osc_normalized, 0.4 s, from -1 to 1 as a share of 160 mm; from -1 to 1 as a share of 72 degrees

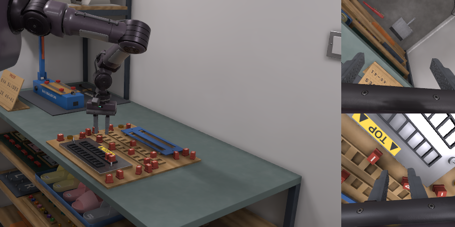R 312 -357 78, -1 0 -100, -10 100 0, 31. L 443 319 364, 0 0 -100, 0 100 0, 110. Base. Camera -1255 -801 683, 95 10 -31, 13 -99 5

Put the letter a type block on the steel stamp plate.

[0.257, 0.123, -0.060, 0.000, 0.000, -0.188, 0.44, 0.000, 0.004, -0.001, 0.000, 0.000, 0.000, -1.00, 0.000, 0.000, 0.000]
